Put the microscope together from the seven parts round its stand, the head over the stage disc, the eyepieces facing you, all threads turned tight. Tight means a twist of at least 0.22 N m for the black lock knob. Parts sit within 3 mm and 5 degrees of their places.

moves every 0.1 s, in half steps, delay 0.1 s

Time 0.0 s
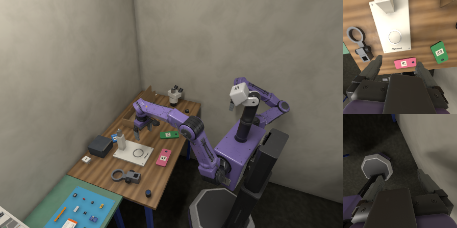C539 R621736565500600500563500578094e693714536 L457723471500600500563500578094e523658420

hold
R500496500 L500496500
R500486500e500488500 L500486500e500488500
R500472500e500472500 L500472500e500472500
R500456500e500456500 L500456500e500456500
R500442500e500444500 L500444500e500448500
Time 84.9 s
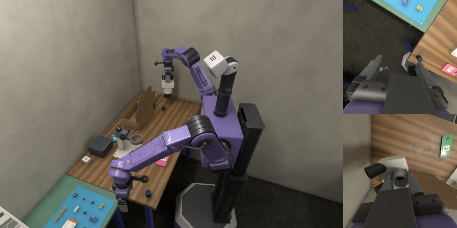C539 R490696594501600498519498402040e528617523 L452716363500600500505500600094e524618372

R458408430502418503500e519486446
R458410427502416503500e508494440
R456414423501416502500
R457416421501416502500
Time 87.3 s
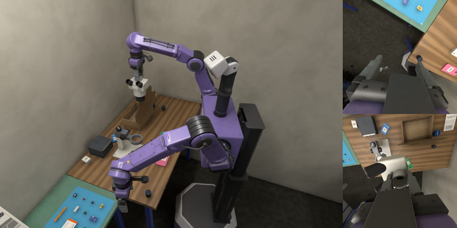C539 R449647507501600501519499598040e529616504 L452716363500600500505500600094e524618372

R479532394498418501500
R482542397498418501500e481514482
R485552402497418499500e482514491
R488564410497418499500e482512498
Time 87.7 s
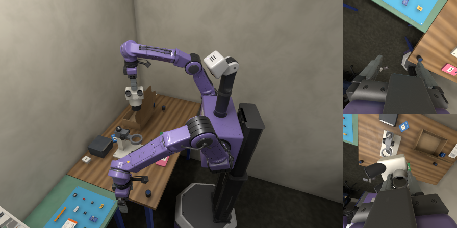C539 R445654490500600501473499596040e526619501 L452716363500600500505500600094e524618372

R492572419497418499500e482510502
R494582430497418499500e481510511
R498590439497418499500e481510515
R501596451499418498500e479510516
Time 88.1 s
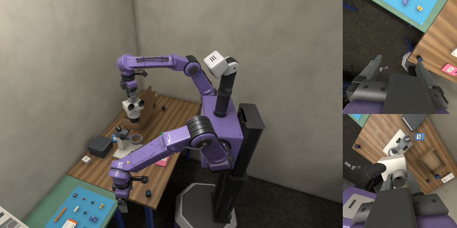C539 R443666477500600501433499575040e523620501 L452716363500600500505500600094e524618372

R503592464499424498500e482508512
R503580479499434498500
R505562489499452498500
R505542497
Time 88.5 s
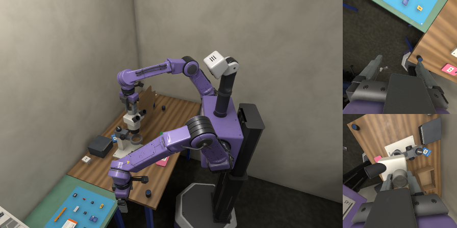C539 R442680472499600501411499545040e521621502 L452716363500600500505500600094e524618372

R506524501499488498500
R506510501
R503504501
R503498501
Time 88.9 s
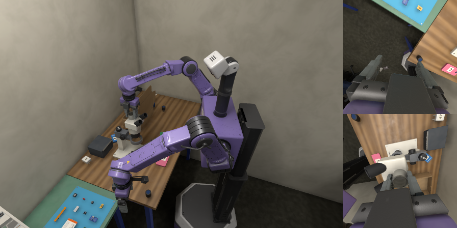C539 R443687471500600500406499534040e520622503 L452716363500600500505500600094e523618372

hold
hold
R503492501499500498500
hold
hold
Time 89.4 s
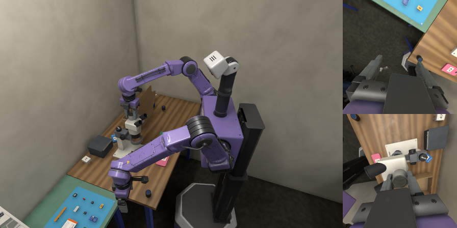C539 R443688471500600500406500534040e520622503 L452716363500600500505500600094e523618372

R504500499
R506508498
R509516499498498501500
R508520497
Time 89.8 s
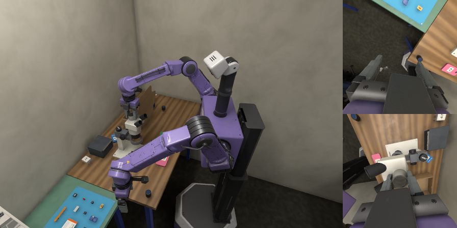C539 R443689471500600500406500534040e520622503 L452716363500600500505500600094e523618372

R509520499
R506516498499498498500
R504512499
R503506501
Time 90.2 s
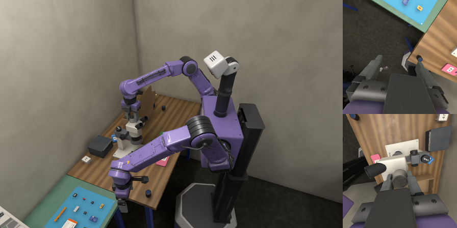C539 R443693471499600499405500533040e520622504 L452716363500600500505500600094e523618372

R503502501
hold
hold
hold
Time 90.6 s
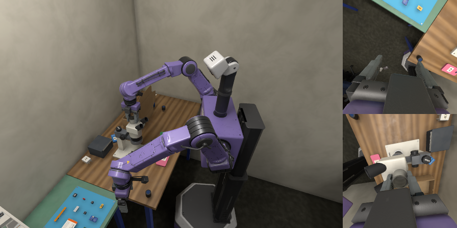C539 R443695471500600499405500532040e519622504 L452716363500600500505500600094e523618372

hold
hold
R504492499
R504490499
hold
hold
R504492499
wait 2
R504504499
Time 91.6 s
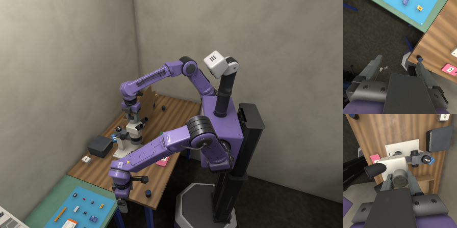C539 R443694471499600499405500532040e520622504 L452716363500600500505500600094e523618372

R504518499
R504532499
R504540499
R504536499
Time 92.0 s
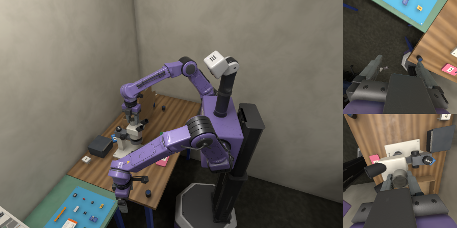C539 R443699471499600499405499532040e519622503 L452716363500600500505500600094e523618372

R504528499
R504518499
R504510499
hold
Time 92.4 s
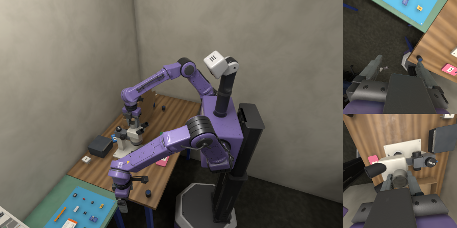C539 R443704471499600499405499532040e518623503 L452716363500600500505500600094e523618372

hold
hold
R502494499
hold
hold
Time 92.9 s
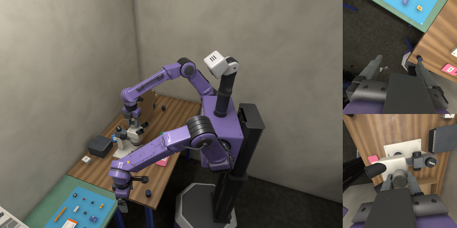C539 R443704471500600499405500532040e517624503 L452716363500600500505500600094e523618372

hold
R502492499
hold
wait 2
R503492501499500498512
